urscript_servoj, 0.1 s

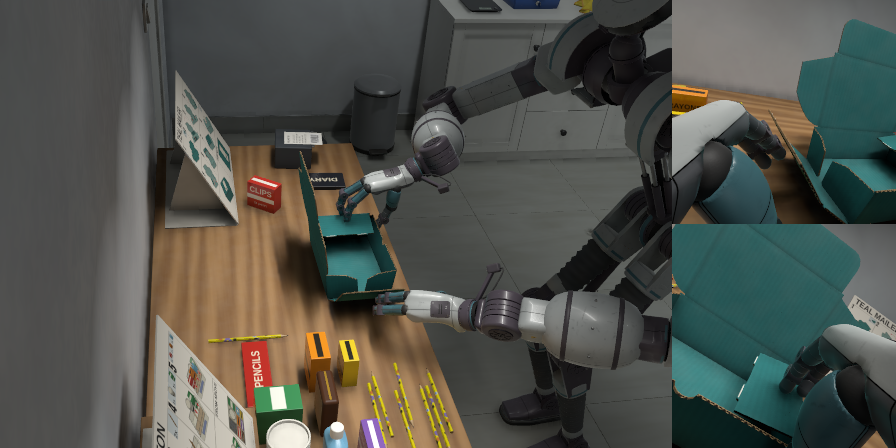R joints 64 42 -61 125 -1 -82 70, 685 -98 76, 37 -2 -93, 93 -4 37, 73, tips 21 13 153, 30 102 155, 5 111 153. L joints 46 66 -39 109 89 -19 24, 679 241 69, 10 -75 -66, -98 3 -18, 101, tips 21 3 153, 30 -118 155, 6 -118 155. Torso joints 451. Base. Camera 1208 1431 1147, -23 -79 -56, -97 24 7
servoj([1.1191, 0.7321, -1.0586, 2.1845, -0.0126, -1.4238, 1.2220]) # right
rq_move(99) # right
set_thumb([0.021, 0.013, 0.153]) # right
set_index([0.030, 0.102, 0.155]) # right
set_middle([0.005, 0.111, 0.153]) # right
servoj([0.7961, 1.1432, -0.6847, 1.9038, 1.5584, -0.3298, 0.4178]) # left
rq_move(39) # left
set_thumb([0.021, 0.003, 0.153]) # left
set_index([0.030, -0.118, 0.155]) # left
set_middle([0.006, -0.118, 0.155]) # left
set_torso([0.451])
set_base([0.000, 0.000, 0.0000])

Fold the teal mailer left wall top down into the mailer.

servoj([1.1178, 0.7330, -1.0536, 2.1696, 0.0197, -1.4137, 1.2216]) # right
rq_move(106) # right
set_thumb([0.021, 0.014, 0.153]) # right
set_middle([0.006, 0.107, 0.154]) # right
servoj([0.8157, 1.1146, -0.7082, 1.9269, 1.3210, -0.3508, 0.6172]) # left
rq_move(38) # left
set_middle([0.006, -0.119, 0.155]) # left
set_base([0.000, 0.000, -0.0003])
